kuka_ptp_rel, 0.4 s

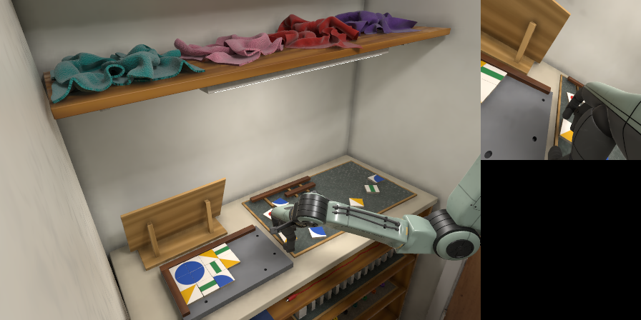R joints -56 10 98 -38 -89 63, 469 361 63, 8 0 -100, 97 -21 8, 34, tips 21 20 134, 21 93 136, 8 52 89, -14 48 80. Torso joints 712. Camera -152 783 769, 79 -38 -48, -46 -89 -6

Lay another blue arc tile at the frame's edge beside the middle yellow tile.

PTP_REL {A1 10.10, A2 -7.45, A3 10.00, A4 3.45, A5 -2.41, A6 -3.53}
GRIP(34.5)
